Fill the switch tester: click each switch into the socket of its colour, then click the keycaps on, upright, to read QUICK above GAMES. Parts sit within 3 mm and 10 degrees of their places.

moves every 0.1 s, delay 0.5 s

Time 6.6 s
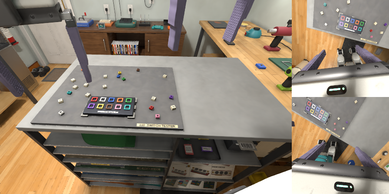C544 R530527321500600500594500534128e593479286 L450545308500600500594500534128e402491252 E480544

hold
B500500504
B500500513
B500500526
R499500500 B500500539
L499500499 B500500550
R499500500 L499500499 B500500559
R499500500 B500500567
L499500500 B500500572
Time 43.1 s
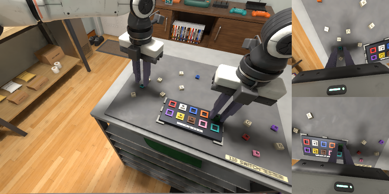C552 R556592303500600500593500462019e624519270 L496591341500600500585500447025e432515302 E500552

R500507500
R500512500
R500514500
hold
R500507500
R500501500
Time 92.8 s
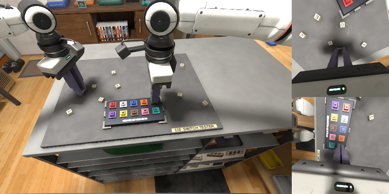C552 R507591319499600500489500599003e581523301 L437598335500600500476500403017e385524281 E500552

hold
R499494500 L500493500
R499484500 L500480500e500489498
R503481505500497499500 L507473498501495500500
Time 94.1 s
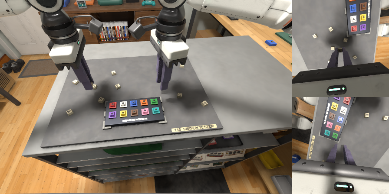C552 R515583332500600499463501593026e583521300 L454584329499600503520503402017e390517284 E500552

R527502544502474500500 L556500480501456501500e557488510
R524505540502476500500 L551500481501460501500e552491505
R519510533502481499500 L541500484501467501500e543495502
R513514523501487499500 L528500490500477500500e528498500
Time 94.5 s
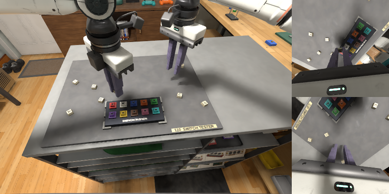C552 R527583352500600499430501571026e582523301 L479583320495600505577507437017e408509294 E500552

R506516514501492499500 L515505495500487499500
R502516506 L505514498
R500511502 L501515500
L500508500500500500500
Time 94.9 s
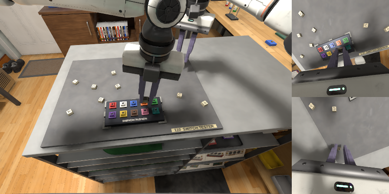C552 R539584370499600499409500541026e574524303 L502583312489599502599511495017e434504298 E500552

hold
hold
hold
R500505500 L500504501
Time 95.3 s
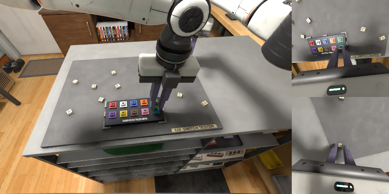C552 R542591374500600499405500532026e566527304 L508587310489599500599511511017e443504299 E500552

R501510500 L501507501
R501511500 L501508500
R500508500 L500508500
R499506500 L499509500
R500506500 L500511500
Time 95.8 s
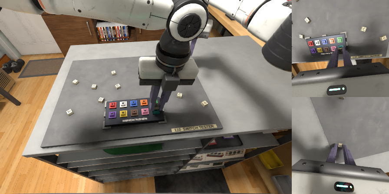C552 R541592374500600500405500532026e567528304 L508588310489599500599511511017e443505299 E500552

R500505501 L500513500
R501504501500500500493
R500503501 L500508500
R501502501500500500474 L500503500
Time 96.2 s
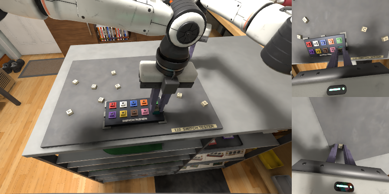C552 R542595374500600500405500532026e568530304 L508591310489599500599511511017e443507300 E500552

L500501500
L500499500
hold
hold
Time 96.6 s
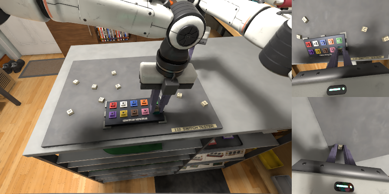C552 R542598375500600500405500532026e568531305 L508591310489599500599511511017e444507300 E500552

R500500500 L500499501500500500510
L500499501500500500509
hold
hold
L500499500
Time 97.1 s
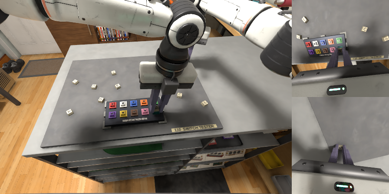C552 R542598374500600500405500532018e568531304 L508591310489599500599511511017e443507300 E500552

hold
R500493500 L500494499
R500481500 L500484500e499490496
R496473495500506500500 L494480503500496500500e493489496
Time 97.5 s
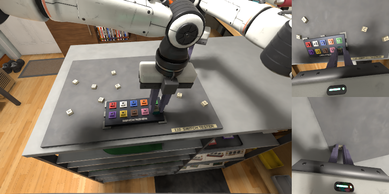C552 R542598374500600500405500532018e568531304 L508591310489599500599511511027e443508300 E500552

R490474487500515500500 L484484508500490499500e483491497
R483479478500526500500 L472491513500482498500e472494497
R476484470499535500500e519488496 L462497519500475498500e464497496
R472489464499541500500e515490496 L456500521500471498500
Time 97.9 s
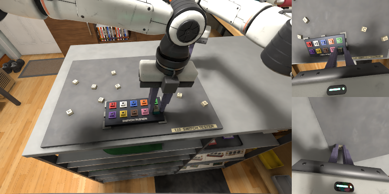C552 R542595374500600500405500532018e568531304 L508589310489599500599511511026e443507300 E500552

R470495461498544501500e512495497 L454500522501469498500
R470499460498546501500e508498498 L453500524502468498500
R470500460498547501500e504498499 L452500525502468499500
R468501460499547500500e500496499 L450500525501467499500
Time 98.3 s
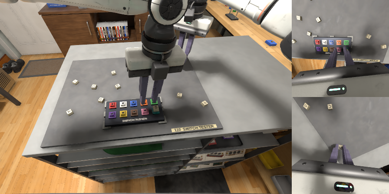C552 R535584366501600501423500564018e575524303 L497583315492600498593508536026e431503298 E500552

R468500459499547500500e497495500 L450500526502467499500
R468500459498548501500e494495501 L452501525502468499500
R467500459498548501500e491494501 L456504523502471499500
R468501459499547501500e487494502 L462508519502476500500
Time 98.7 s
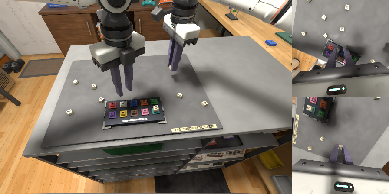C552 R524583351500600500471500596018e579522301 L479583324496600497571505571026e417503295 E500552

R468500460499547501500e487492501 L473513513502483501500
R469500461499546501500 L485516508501490501500
R472500465499543501500 L494516504501495500500
R477500470499536501500 L498512501
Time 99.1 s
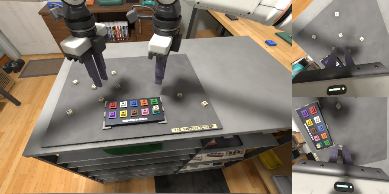C552 R510583333499600499541501591018e579520301 L458584335500600498529502596026e403504289 E500552

R483500479499526501500 L500506500
R490503488500516500500
R496510495500507500500
R499513498
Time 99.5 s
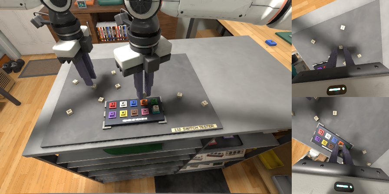C552 R497583316499600500590501544018e573516302 L448589340500600500507500600026e398507286 E500552

R500508500
hold
hold
R500503500 L501505500500501500500
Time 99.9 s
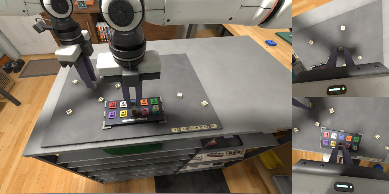C552 R490584308498600501599502512018e567514302 L448591340500600500506500600026e397508287 E500552

R501505500500499500500 L501510501
R501507500 L500511501
R500508500 L500509501
R500510500e500500500 L500507500
R500511500e499503501 L500506500
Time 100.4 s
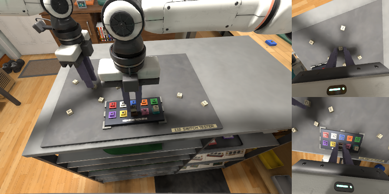C552 R490587308498600500599502511018e567516303 L448591340500600500506500600026e397508287 E500552

R500511500e500505501 L500505500
R500511500 L500504501500500500493
R500507500 L500503501
R500502500 L500502501500500500474
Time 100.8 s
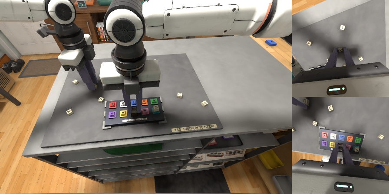C552 R490590308498600500599502512018e567518303 L448595341500600500507500600026e398510288 E500552

R500499500 L500501501
R500497500
hold
hold
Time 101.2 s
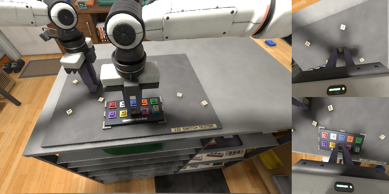C552 R490590308498600501599502512018e567517303 L448598341500600500507500600026e398511288 E500552

R500497500500500500510
R500497500500500500509
hold
hold
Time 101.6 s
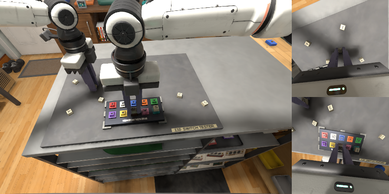C552 R490590308498600500599502512017e567517303 L448598341500600500507500600017e398511288 E500552

hold
hold
R500496500 L500493500
R500488500 L500480500
R506485503500502500500 L502473498499506500500
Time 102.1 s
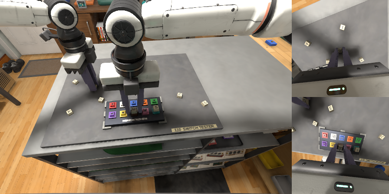C552 R490589308498600500599502512026e567517303 L448598341500600500507500600017e398511288 E500552

R517487508500505500500 L505474495499515500500e503488497
R531491516500508500500 L510479492498525501500
R543496522500511499500 L514482489498535501500
R550500526499514499500e541500490 L516489487497542502500
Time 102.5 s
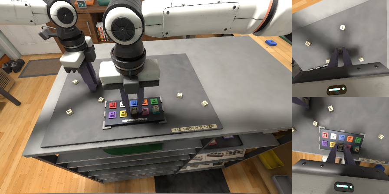C552 R490588308498600500599502512026e567517302 L448596341500600500507500600017e398510288 E500552

R553501527499515499500e540500488 L516496486497545502500
R551502527500514499500e536502487 L516499486498545502500
R547505524500513499500 L516500486499545502500
R538509519500510499500 L516500486499546502500e509499505
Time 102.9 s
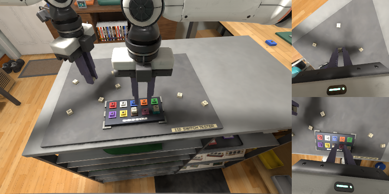C552 R500583313498600501600502503026e574514301 L451585338499600499535501594017e399506287 E500552

R526514513500507499500 L516500487499546503500e509498505
R514516508500504499500 L516500488500545503500e509500505
R505515503 L516501488500545503500e508500504
R501511501 L517500488500545502500e506499503
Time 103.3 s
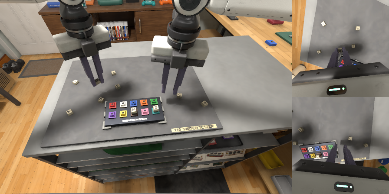C552 R522584325499600500598501482026e590515296 L458583332495600498585505552017e401506289 E500552

R500505500 L517500488501545502500e505499502
L518500488501546502500e503501502
L518500488502546502500e502502502
L518500488502543501500e500502501
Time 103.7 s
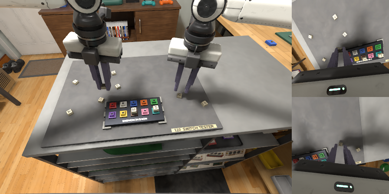C552 R532590330500600500596500473026e598519293 L465583326490600502598510486017e405506291 E500552

L516500489502539500500e499502500
L513500492501532500500
L509500494501522500500
L505505497501513500500
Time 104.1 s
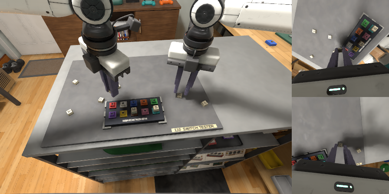C552 R532592330500600500596500473026e598520294 L473583321491599511566514426017e408506292 E500552

L502514499
L500516499
L500508500
L500502500500500500500
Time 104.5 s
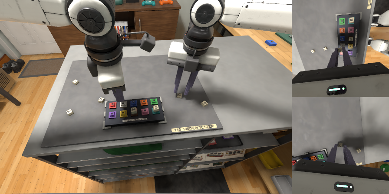C552 R532592330500600500596500473026e598520294 L479583317498599516519516403017e408506292 E500552

L500500500
hold
L500501500
L500504501
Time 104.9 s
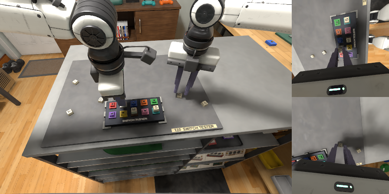C552 R532592330500600500596500473026e598520294 L480588316499599517512517402017e408509293 E500552

L500507501
L500507500
L500508500
L500510500
L499511500
L499513500
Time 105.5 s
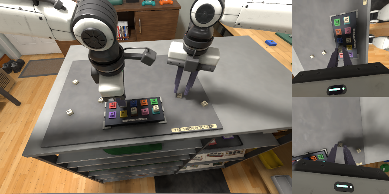C552 R532592330500600500596500473026e598520294 L480589317499599517511517402017e408510294 E500552

L500510500
L500505500
L500501500e501497499
L500499500
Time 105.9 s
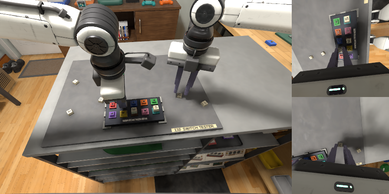C552 R532592330500600500596500473026e598520294 L480591317499598518512518402017e408511294 E500552

L500498500
hold
hold
L500498500500500500510
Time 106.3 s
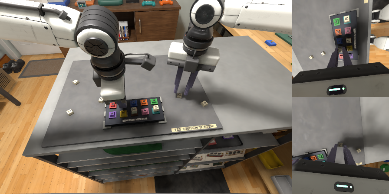C552 R532592330500600500596500473026e598520294 L480591317499598518512518402017e408511294 E500552

L500498500500500500509
hold
hold
hold
hold
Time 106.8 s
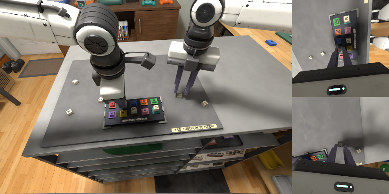C552 R532591330500600500596500473026e598520294 L480591317499599517511517402017e408510294 E500552

L500495500
L500485500
L493481502499504500500
L481485506496510500500
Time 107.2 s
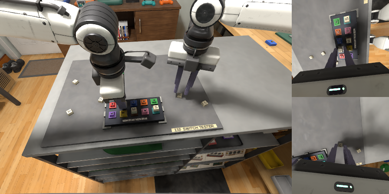C552 R532591330500600500596500473026e598520294 L480590317499599517511517402026e408510294 E500552

L467493511492516501500
L457500515490521501500
L459506514490520501500e477512489
L469510509493515502500
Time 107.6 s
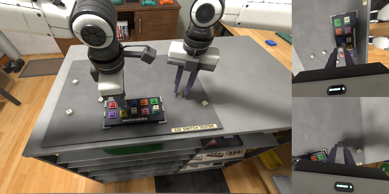C552 R532591330500600500596500473026e598520294 L480586317499599517511517402026e408509293 E500552

L483513505497509502500
L494519502
L499517501
L500509500
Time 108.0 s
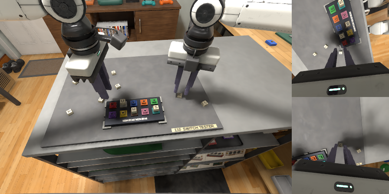C552 R532592330500600500596500473026e598520294 L463584322502600503482503402026e395513287 E500552

hold
L500499500500500500500
hold
hold
